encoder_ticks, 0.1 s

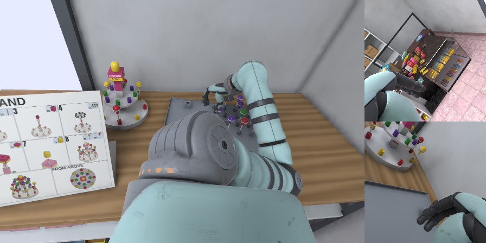R joints -45 15 92 118 107 -107 19, -54 -615 149, 1 0 -100, 68 -73 1, 34, tips 12 16 104, 20 62 106, 5 63 106. L joints 106 93 -55 112 135 -113 84, 414 293 456, 1 0 -100, -100 0 -1, 81, tips 13 10 103, 18 -89 104, 3 -90 105. Torso joints 280. Base. Head -85 44. Camera 42 -82 563, 1 -72 -69, -99 -9 9
1536,2223,3099,3391,3265,825,2263,34,12,16,104,20,62,106,5,63,106,3258,3108,1419,3324,3582,758,3005,81,13,10,103,18,-89,104,3,-90,105,280,0,0,2048,1083,2544

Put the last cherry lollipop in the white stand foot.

1525,2193,3144,3333,3269,824,2204,34,13,16,104,20,62,106,5,63,106,3257,3108,1419,3324,3581,758,3005,81,13,10,103,18,-89,104,3,-90,105,281,0,0,2048,1083,2544
